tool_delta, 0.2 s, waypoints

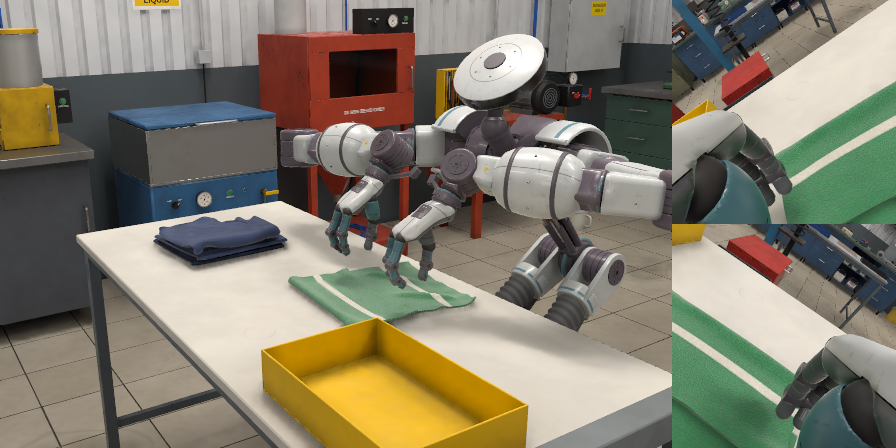R 42 571 1732, -2 100 -1, -85 -3 -53, 48, tips 22 24 153, 30 92 155, 6 92 154. L 154 570 1513, -3 100 -1, 85 3 53, 47, tips 22 -24 153, 30 -92 154, 6 -92 155. Base. Camera 658, 0 29 96, 100 1 0

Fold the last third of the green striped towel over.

R500500500500500500499t500500500i500501499m500500500 L500500500500500500501t500501500i500500500m500500500 B496501500
